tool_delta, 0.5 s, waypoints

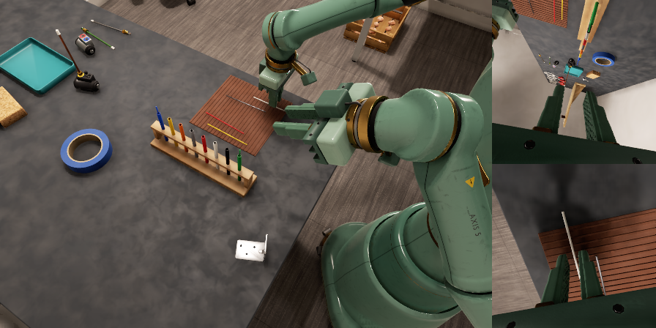R 83 671 603, 0 100 0, -51 0 -86, 14. L 69 414 330, -66 57 49, -55 8 -83, 26. Camera 705, 1 86 52, 100 -1 0

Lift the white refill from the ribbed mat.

R497499514500500500500 L501501500499500500500
